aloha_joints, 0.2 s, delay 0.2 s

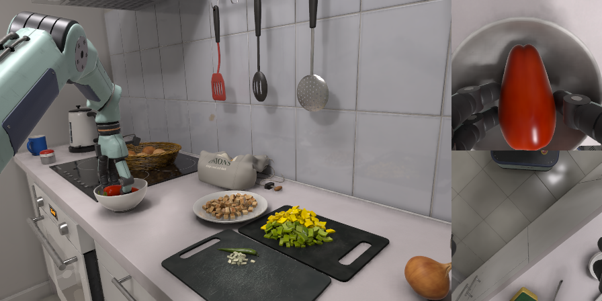R joints -31 33 8 86 -47 89 -71, 530 34 239, 0 0 -100, 0 100 0, 152, tips 0 -92 177, 15 90 178, -15 90 178. L joints 88 34 -17 60 -8 79 10, -14 906 54, 0 0 -100, 73 -68 0, 53, tips 0 39 177, 15 -36 178, -15 -38 178. Torso joints 535. Camera 373 46 389, -8 97 -25, 100 6 -6
[1.539, 0.599, -0.295, 1.052, -0.139, 1.383, 0.182, 0.35, 0.000, 0.039, 0.177, 0.015, -0.036, 0.178, -0.015, -0.038, 0.178, -0.538, 0.582, 0.134, 1.494, -0.820, 1.559, -1.235, 1.00, 0.000, -0.092, 0.177, 0.015, 0.090, 0.178, -0.015, 0.090, 0.178, 0.535]

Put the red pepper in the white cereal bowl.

[1.538, 0.601, -0.296, 1.049, -0.141, 1.385, 0.183, 0.37, 0.000, 0.040, 0.177, 0.015, -0.038, 0.178, -0.015, -0.040, 0.179, -0.538, 0.582, 0.134, 1.494, -0.821, 1.560, -1.235, 1.00, 0.000, -0.092, 0.177, 0.015, 0.090, 0.178, -0.015, 0.090, 0.178, 0.535]
